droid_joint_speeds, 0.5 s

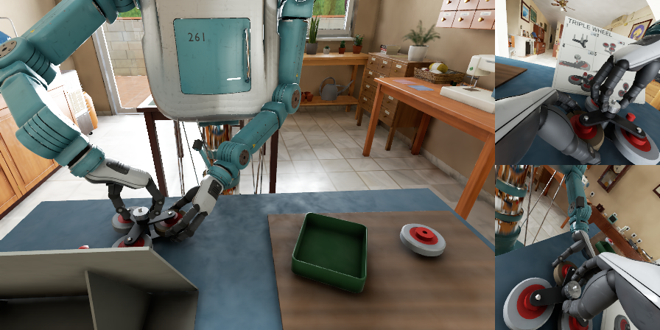R joints 46 43 -65 83 93 -60 -70, 424 -189 75, 0 -1 -100, -4 100 -1, 37, tips 15 21 124, 24 73 125, 6 73 125. L joints 9 -3 -42 71 -4 -14 73, 410 -126 28, 10 -82 -57, -99 -12 0, 73, tips 15 1 126, 24 -86 126, 6 -88 125. Torso joints 415. Base. Camera 904 -17 437, -87 12 -48, 14 99 -1

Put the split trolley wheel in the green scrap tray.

[-0.59, 0.14, 0.36, 0.72, -1.68, 0.39, 2.55, 0.61, 0.000, 0.000, 0.000, 0.000, -0.002, 0.000, 0.002, -0.003, 0.001, 0.00, 0.00, 0.00, 0.00, 0.00, 0.00, 0.00, 0.39, 0.000, 0.000, 0.000, 0.000, 0.000, 0.000, 0.000, 0.000, 0.000, 0.001, 0.000, 0.000, 0.000]
